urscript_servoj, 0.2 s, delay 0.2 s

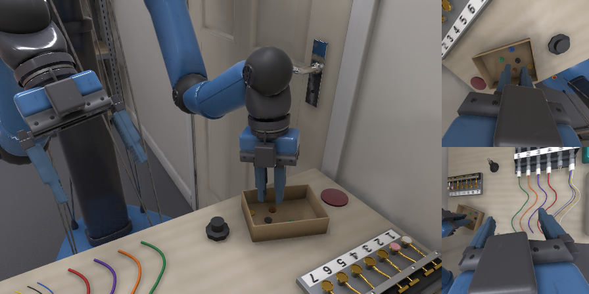R joints -12 20 130 0 -112 12, 557 -114 203, 59 13 -79, 4 -99 -13, 94. L joints -7 27 95 -1 -114 -49, 594 158 65, 14 0 -99, -81 -58 -12, 21. Torso joints 590. Camera 916 -186 443, -70 50 -52, 58 81 0
servoj([-0.2091, 0.3491, 2.2602, 0.0017, -1.9553, 0.2084]) # right
rq_move(0) # right
servoj([-0.1189, 0.4723, 1.6630, -0.0189, -1.9937, -0.8477]) # left
rq_move(198) # left
set_torso([0.590])

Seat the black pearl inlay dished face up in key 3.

servoj([-0.1179, 0.5066, 1.5138, -0.0153, -1.9886, -0.8466]) # left
